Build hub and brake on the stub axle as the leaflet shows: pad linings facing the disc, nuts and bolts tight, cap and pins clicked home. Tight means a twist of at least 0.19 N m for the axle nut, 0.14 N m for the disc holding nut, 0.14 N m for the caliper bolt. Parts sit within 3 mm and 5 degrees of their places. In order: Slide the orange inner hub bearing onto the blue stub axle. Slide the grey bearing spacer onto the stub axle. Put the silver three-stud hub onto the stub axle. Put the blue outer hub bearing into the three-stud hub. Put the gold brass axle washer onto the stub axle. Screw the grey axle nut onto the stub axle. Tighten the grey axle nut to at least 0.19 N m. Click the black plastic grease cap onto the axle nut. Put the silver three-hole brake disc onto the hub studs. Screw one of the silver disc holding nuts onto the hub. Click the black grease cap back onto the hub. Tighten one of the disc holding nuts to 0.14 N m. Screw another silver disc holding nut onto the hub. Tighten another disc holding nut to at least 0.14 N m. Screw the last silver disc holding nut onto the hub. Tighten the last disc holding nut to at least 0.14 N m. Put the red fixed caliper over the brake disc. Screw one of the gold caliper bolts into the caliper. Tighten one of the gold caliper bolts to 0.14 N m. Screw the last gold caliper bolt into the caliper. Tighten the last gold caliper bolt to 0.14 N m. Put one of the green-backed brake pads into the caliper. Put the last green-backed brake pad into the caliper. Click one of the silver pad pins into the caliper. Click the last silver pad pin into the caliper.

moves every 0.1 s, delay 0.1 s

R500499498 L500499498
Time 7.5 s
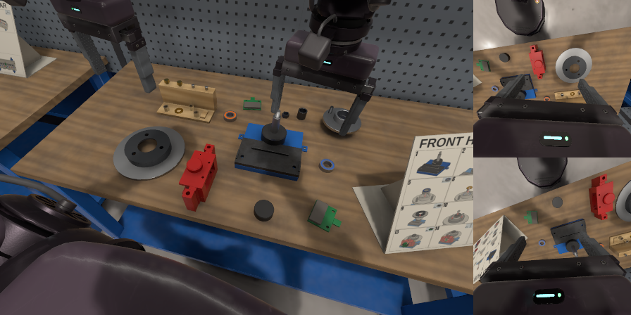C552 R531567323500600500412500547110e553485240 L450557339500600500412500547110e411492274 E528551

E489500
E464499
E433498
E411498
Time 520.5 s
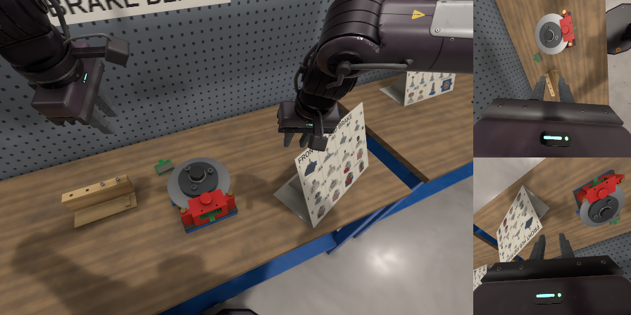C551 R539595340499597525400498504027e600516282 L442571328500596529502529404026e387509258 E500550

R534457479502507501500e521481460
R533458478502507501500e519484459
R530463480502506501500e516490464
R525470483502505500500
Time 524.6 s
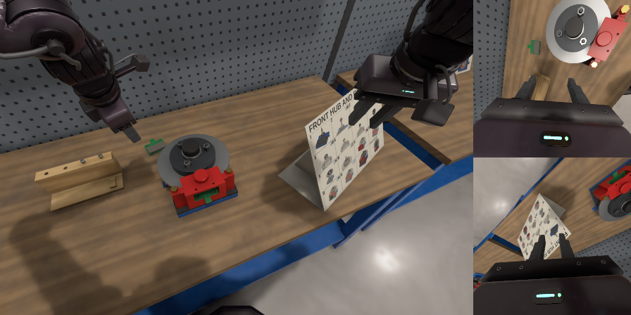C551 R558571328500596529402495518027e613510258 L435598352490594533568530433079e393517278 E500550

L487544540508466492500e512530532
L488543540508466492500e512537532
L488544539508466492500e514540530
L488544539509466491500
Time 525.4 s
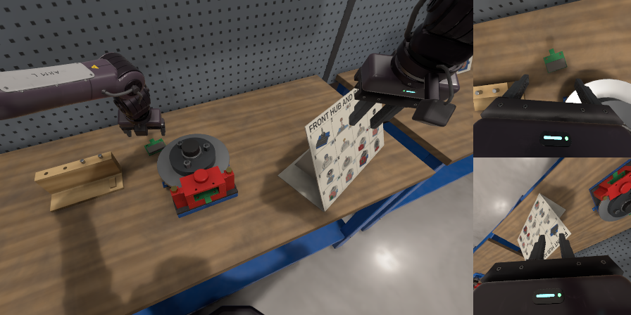C551 R558571327500596529402495518027e613510257 L424637387477590538594511532094e409548301 E500550

L493534523508480494500
L496526513505489496500
L499517505503496499500
L500508500
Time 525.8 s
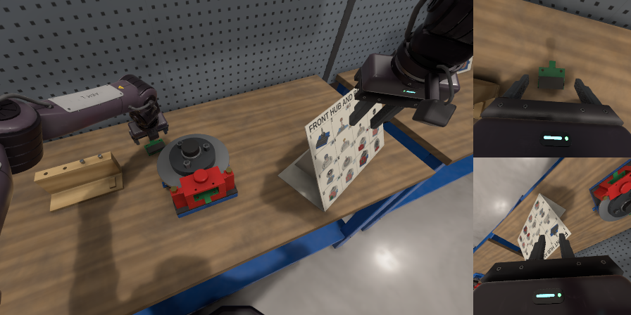C551 R558571327500596529402495518027e613510257 L421651396474588539584501555094e417558304 E500550

hold
hold
hold
L499506499500499499500
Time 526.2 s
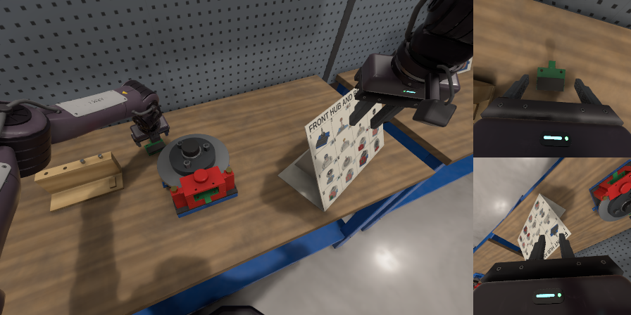C551 R558571327500596529402495518027e613510258 L421652397473588540584500555094e417559304 E500550

L498514499
L498519499
L499520499
L499516498
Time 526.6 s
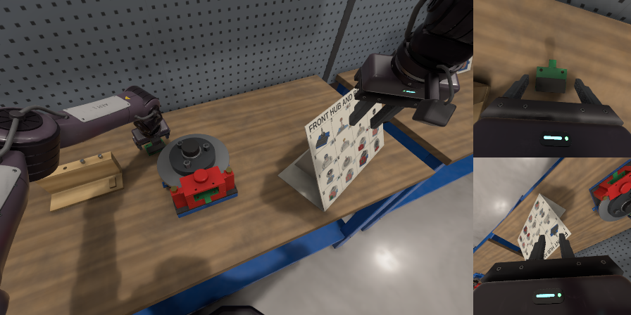C551 R558571327500596529402495518027e613510257 L420659397474588539583500556094e420564305 E500550

L500511498
hold
L500501498
hold
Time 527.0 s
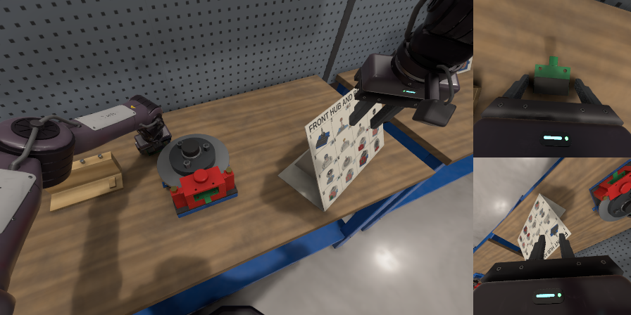C551 R558571327500596529402495518027e613510257 L420663397474588540583500556094e422566305 E500550

L499499498500500500460
L499499498500500500460
L500499498500500500460
hold
L500499499500500500460
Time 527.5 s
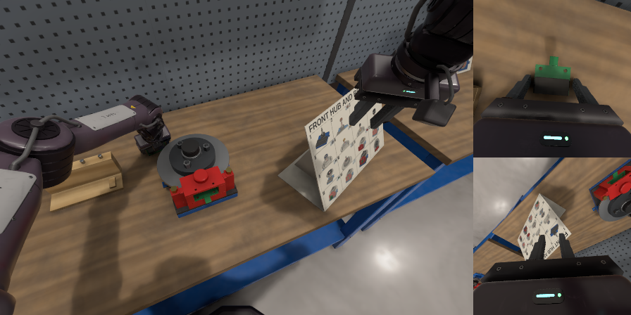C551 R558571327500596529402495518027e613510257 L420663397474588540583500556074e422566305 E500550

L500499499500500500460
L500499498500500500490
L500499498500500500490
L500499498500500500490
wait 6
L499499497
hold
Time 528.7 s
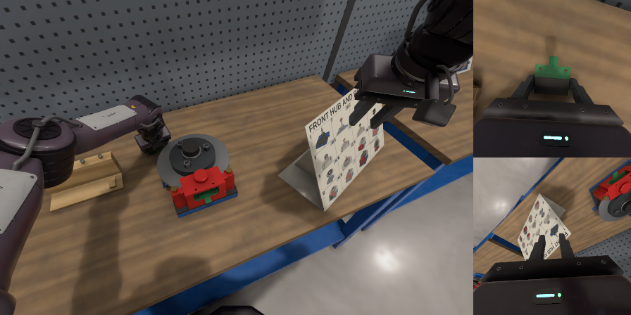C551 R558571327500596529402495518027e613510257 L420663397473588539583500556074e422566305 E500550

hold
hold
R495500498500496502500 L500490498
R489502498499491504506 L500480498
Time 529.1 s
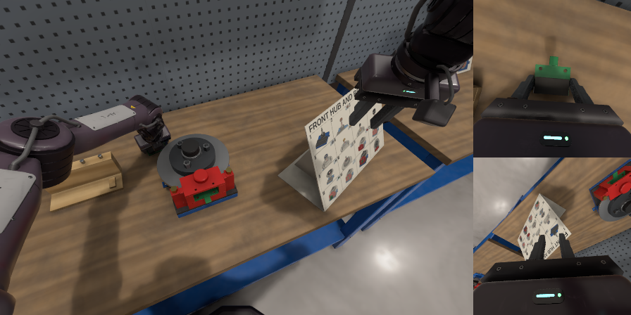C551 R558571327498596529401494515027e613511257 L420662396474588539583500556074e421565305 E500550

R484504497499484506500 L502468496500503498500
R478505496499478509500 L506460491498506496500
R473506496500474511500e503509503 L511452485496512494500e476467491
R471507496503471512500e509516501 L517448480494517491500e473465487
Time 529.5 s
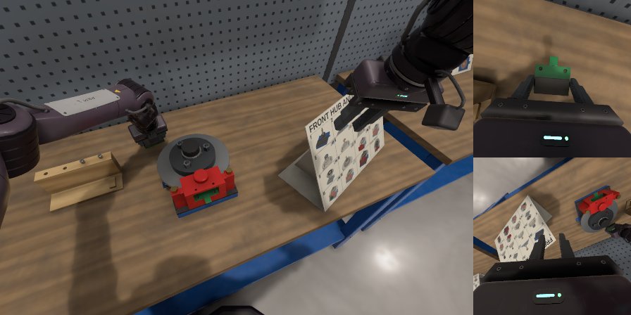C551 R548574327478595524403482485033e616515257 L423646393482590539588497547074e410553301 E500550

R469507496505470514500e511522502 L519446477494519490500e472469484
R469507496506471515500e510521503 L521446477495521489500e476474482
R469507497509472515500e509520502 L521446478497521488500e478478481
R469508497511472516500e508520502 L521447477498521488500e480481482
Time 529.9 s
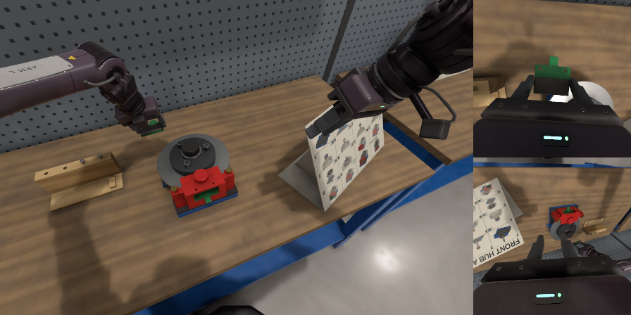C551 R534577326450585517425467443033e621524257 L432623384508594534597484519074e398541293 E500550

R469508496513473517500e506519503 L523451475500523487500e482486481
R469507496515475517500 L524456474501524486500
R469507497517477518500 L524465473503524485500
R469508497518479518500 L525474473505524484500
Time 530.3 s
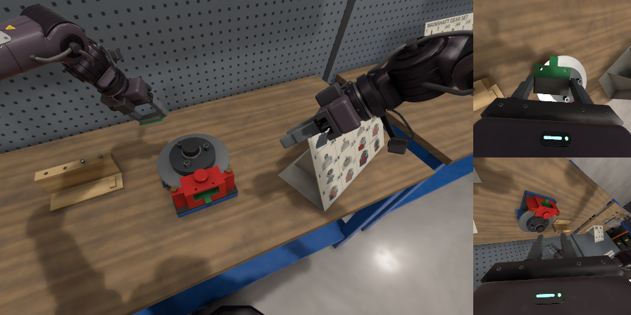C551 R521580325425566508463469413033e624532259 L442605373538588528593465485074e389537283 E500550

R469508497520481519500 L525484473507523484500
R470508497520482519500 L525491473508522484500
R471508497519486517500 L525496472510522483500
R472508497516490514500e491506522 L525498472512521482500
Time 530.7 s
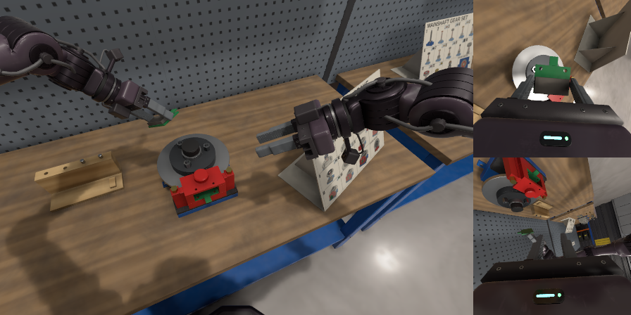C551 R507584324409542502494491401033e623539265 L453600362565573520571449452074e381542275 E500550

R476507497510494509500 L525498473513519482500
R481506498504498504500 L525498473514517482500
R490504499 L525499472516516481500
L525499472517515480500
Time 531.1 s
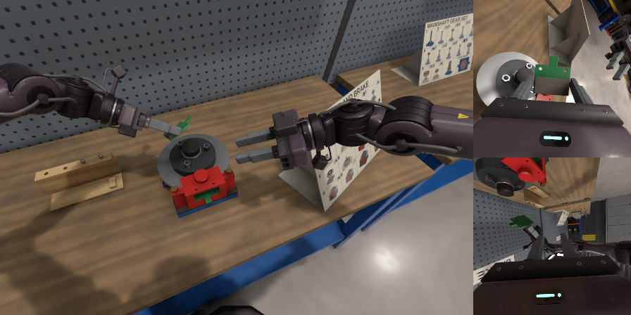C551 R499587324406534500500500400033e620540271 L464601350586549513541448425074e376550267 E500550

L525498472518513480500
L525498473518511480500
L525499473519508480500
L525500473519507480500
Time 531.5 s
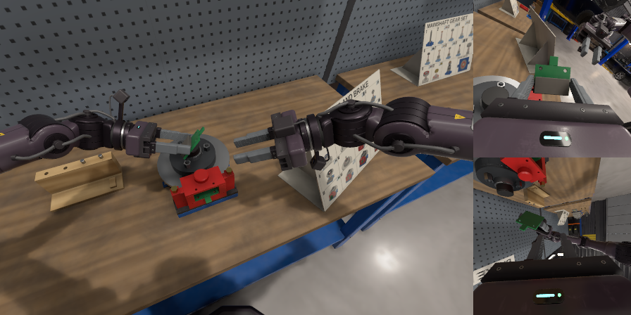C551 R499587324406534501499500400033e620540272 L475600339598518506513463408074e375558264 E500550

L524499473519505480500
L524499474519503480500
L521499476517502481500
L518499480514501484500
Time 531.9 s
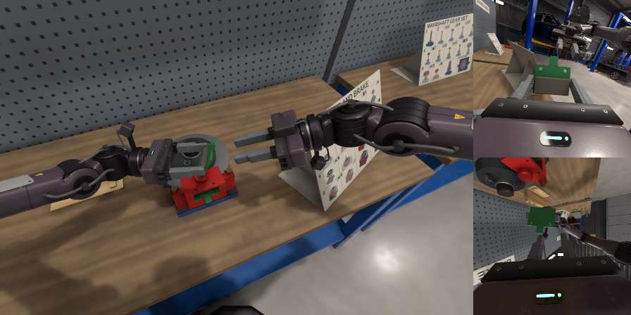C551 R499587324406534501499500400033e620540272 L485601328599488501500489401074e377568266 E500550

L513499486510500489500e509515510
R500499498 L509499490507499493500
L504499494504499496500
hold
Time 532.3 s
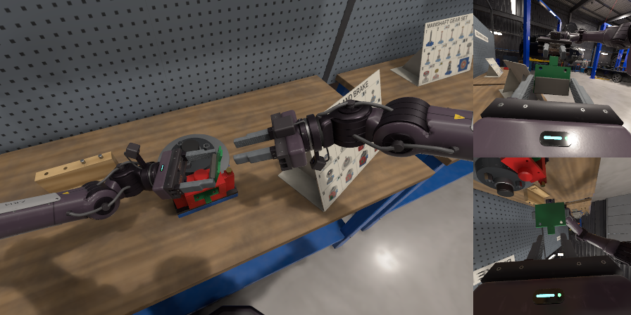C551 R499587324406534501499500400033e620540272 L489601324597476500500500400074e379573268 E500550

hold
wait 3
L501499500
hold
hold
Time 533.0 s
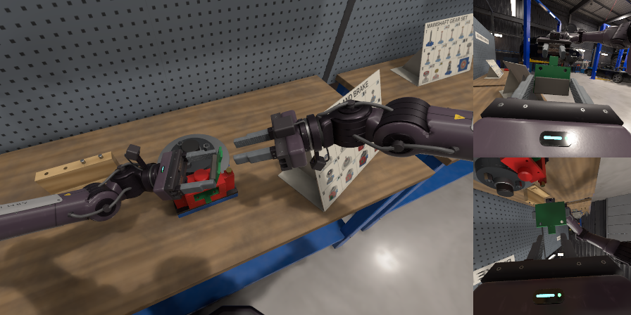C551 R499587324406534501499500400033e620540272 L489601324597476500500500400074e380573269 E500550

hold
R495501499
R490503500
R487505500501500500500
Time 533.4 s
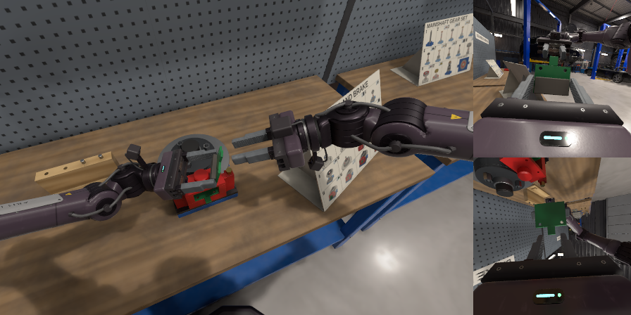C551 R497588324406534501499500400033e618540274 L489601324597476500500500400074e379573269 E500550

R486505500
R488504499
R491503498500500501500
R492503498
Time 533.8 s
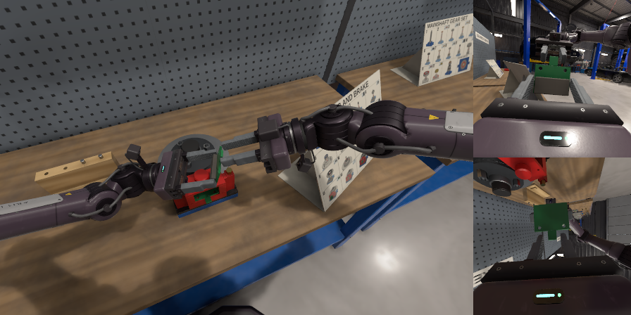C551 R492590324406534501499500400033e616540278 L489601324597476500500500400074e380573268 E500550

R493502499
hold
hold
R500499498500500500466
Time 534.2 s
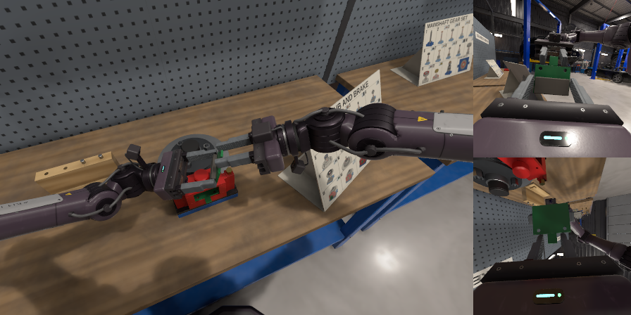C551 R489591324406534501499500400033e614541280 L489601324597476500500500400074e380573269 E500550

hold
hold
hold
hold
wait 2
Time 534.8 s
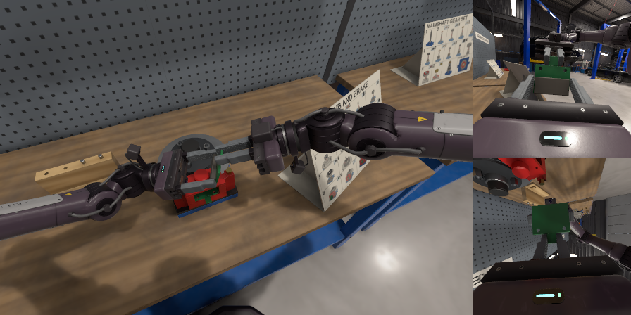C551 R489591324406534501499500400017e614541280 L489601324597476500500500400074e380573269 E500550

hold
L501499499500500500516
hold
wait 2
L500499498
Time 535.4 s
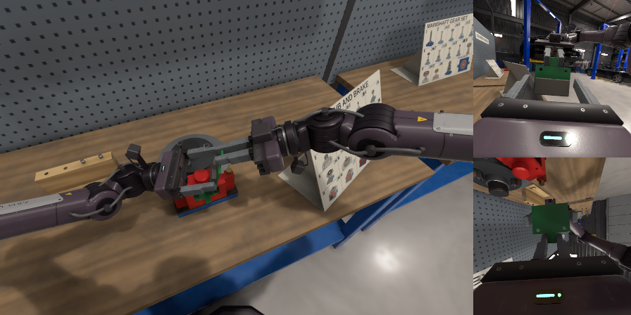C551 R489591324406534501499500400017e614541280 L489601324597475500500500400090e380573269 E500550

hold
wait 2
R506497499 L492502499
R511495499e503495494 L483504499
R514494499501500500500e506496491 L475505498
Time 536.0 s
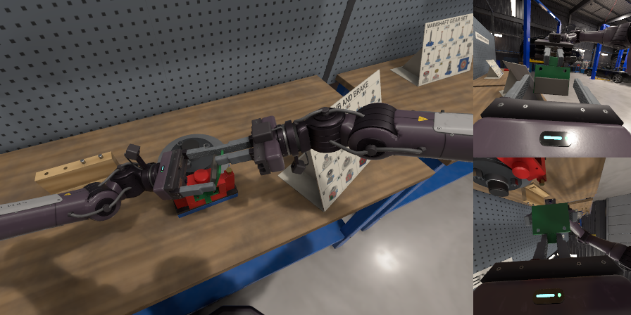C551 R491590324406534501499500400017e615540278 L486601324597476500500500400090e379572267 E500550

R515494498502499499500e507500490 L471506498500501501500
R512502496510498495500e507503491 L470503499499500506500
R506511494519497491500 L473497500498499511500
R499519492526495487500 L479489500497499517500
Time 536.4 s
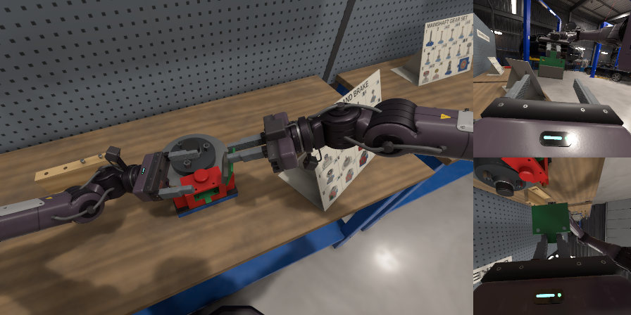C551 R496590324408539503502511401017e618539274 L474603325598482501501499400090e374566260 E500550

R495524490530493483500 L484485501497498523500
R494526490531491481500e487493514 L485484500497497525500
R494527490531489480500e485492517 L485484500496497525500
R494527490530488480500e480487520 L486484500496496525500
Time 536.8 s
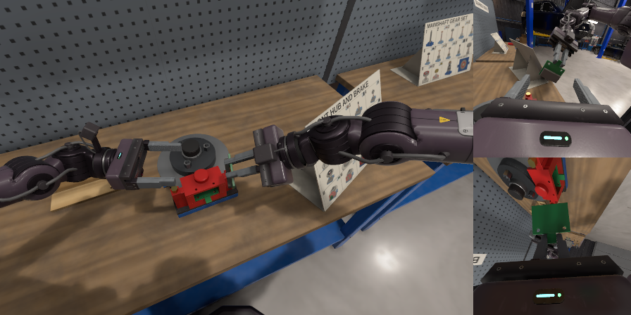C551 R494602321420558515521550416017e614535279 L466597325599515505506495400090e370555248 E500550

R495526491529487479500e473483523 L486484500496495525500
R495526491528486477500e465481526 L486484500496494525500
R494527490527486476500e456480529 L486484500497494525500
R494526491525485476500e448480528 L486484500498494524500
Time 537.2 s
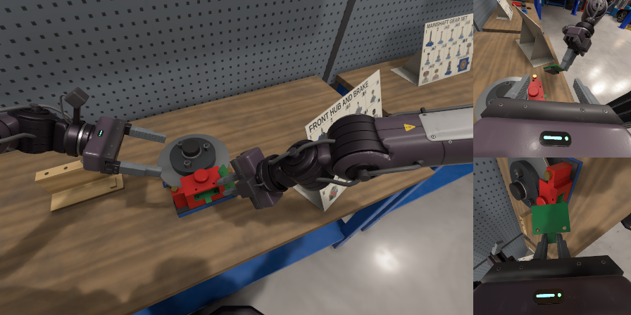C551 R491614317438573529556567452017e598527291 L459590326586550511517494402090e369551246 E500550

R495526491524484475500e439482527 L486484500498493524500
R495526490523483474500e428486524 L486484501498492524500
R494526490521483473500e418490518 L487483500498492524500
R494526491519484472500e411496510 L487483500499492524500
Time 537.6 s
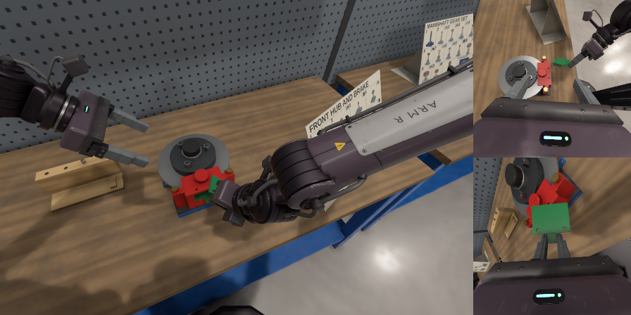C551 R489627313460580544587548492017e567521301 L452583327561577518529499404090e372545253 E500550

R495525491517484472500 L488484500500492523500e513472527
R496521493514487477500 L490486500501492521500e515464520
R497518496510490483500e456521500 L492487500501493519500e516457511
R499517500507493487500e477528505 L493487500501493518500e519453504
